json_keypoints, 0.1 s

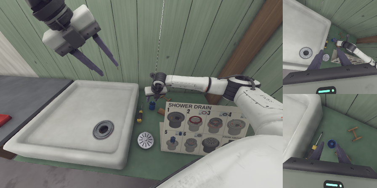R 563 -311 117, 36 -10 -93, -26 -96 0, 51. L 507 -57 455, 19 -45 -87, -7 -90 44, 58. Base. Head -25 42. Camera 146 -35 621, 68 -31 -67, -42 -91 0
{"right": {"points": [519.6, -299.0, 228.7, 572.3, -276.6, 117.4, 553.6, -345.3, 117.4]}, "left": {"points": [483.8, -3.6, 559.9, 504.3, -91.9, 472.2, 509.9, -22.2, 437.9]}, "base": [0.0, 0.0, 0.000], "head": [-0.429, 0.734]}

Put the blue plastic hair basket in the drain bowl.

{"right": {"points": [525.5, -309.4, 214.6, 576.0, -294.7, 103.2, 561.5, -348.2, 103.3]}, "left": {"points": [483.9, -3.8, 559.8, 504.4, -92.1, 472.0, 510.0, -22.3, 437.7]}, "base": [0.0, -0.1, 0.000], "head": [-0.426, 0.733]}
